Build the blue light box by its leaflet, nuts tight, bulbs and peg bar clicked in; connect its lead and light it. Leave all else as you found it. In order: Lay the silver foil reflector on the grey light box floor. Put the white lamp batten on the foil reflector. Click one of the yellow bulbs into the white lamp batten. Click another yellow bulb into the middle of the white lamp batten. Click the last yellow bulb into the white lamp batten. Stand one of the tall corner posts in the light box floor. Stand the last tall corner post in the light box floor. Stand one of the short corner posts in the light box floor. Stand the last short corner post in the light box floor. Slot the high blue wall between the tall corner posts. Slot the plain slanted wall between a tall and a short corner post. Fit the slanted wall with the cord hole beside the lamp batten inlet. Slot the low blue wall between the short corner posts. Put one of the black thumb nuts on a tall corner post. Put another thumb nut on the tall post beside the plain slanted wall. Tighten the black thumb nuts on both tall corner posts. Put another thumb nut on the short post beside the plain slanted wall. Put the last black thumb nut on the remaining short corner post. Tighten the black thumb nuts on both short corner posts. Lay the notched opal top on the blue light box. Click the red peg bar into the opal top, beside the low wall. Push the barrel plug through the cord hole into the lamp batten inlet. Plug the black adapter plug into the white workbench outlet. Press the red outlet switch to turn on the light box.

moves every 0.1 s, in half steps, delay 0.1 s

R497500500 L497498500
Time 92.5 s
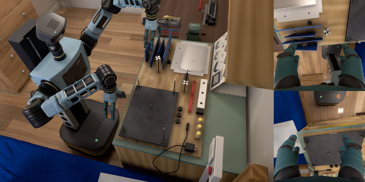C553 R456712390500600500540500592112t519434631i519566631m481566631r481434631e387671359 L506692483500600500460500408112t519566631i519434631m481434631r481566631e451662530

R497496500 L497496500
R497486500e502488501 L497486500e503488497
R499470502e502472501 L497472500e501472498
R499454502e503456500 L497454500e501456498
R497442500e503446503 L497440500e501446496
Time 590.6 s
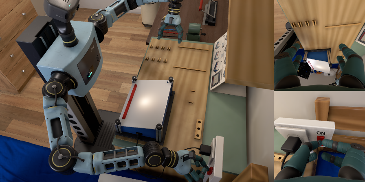C553 R546709310588547488487500401000t501502632i519513606m481513606r481487606e421679313 L531696487486593467592500460100t519558631i519442631m481442631r481558631e477667545

hold
Rt500498501
R486500501
R462498508t500497501
R439488515t500499500
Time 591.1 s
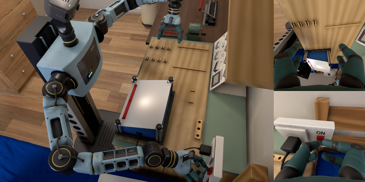C553 R545709310588547488487500401000t501500633i519513606m481513606r481487606e421679313 L531696487486593467592500460100t519558631i519442631m481442631r481558631e477667545

R418478521t500501499
R410470525
R409466526
R414468526
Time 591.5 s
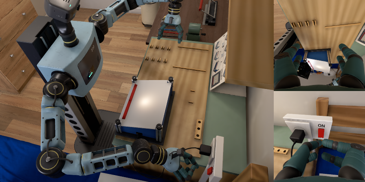C553 R534706313588546488486500401000t501500632i519513606m481513606r481487606e410676310 L530696487486593467592500460100t519558631i519442631m481442631r481558631e477667545

R423470525
R437476521
R450480516
R467488509
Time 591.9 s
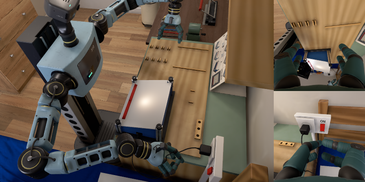C553 R521701317588546488486500401000t501501632i519513606m481513606r481487606e398672310 L531696487486593467592500460100t519558631i519442631m481442631r481558631e477667545

R481492505
hold
hold
hold
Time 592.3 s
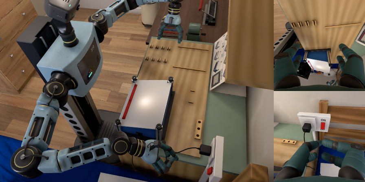C553 R517700318588547488486500401000t501501632i519513606m481513606r481487606e394670310 L531696487486593467592500460100t519558631i519442631m481442631r481558631e477667545

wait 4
Rt501495502i500502504m500502504r500498504
Rt505478506i500513517m500514517r500486517
Rt509458505i500533525m500534525r500466525
Rt513449499i500545520m500546520r500454520
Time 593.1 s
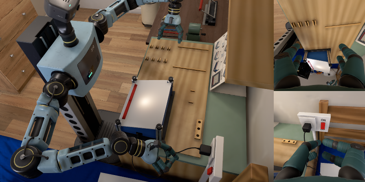C553 R517700318588547488486500401017t504487637i519520617m481520617r481480617e394670310 L531696487486593467592500460100t519558631i519442631m481442631r481558631e477667545

Rt510459494i500539509m500539509r500461509
Rt506473493i500525501m500524501r500476501
Rt505487496i500511499
hold
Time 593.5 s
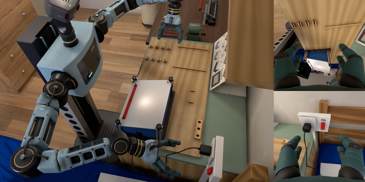C553 R517700318588547488486500401106t515439633i519562632m481562632r481438632e394670310 L531696487486593467592500460100t519558631i519442631m481442631r481558631e477667545

hold
hold
hold
hold
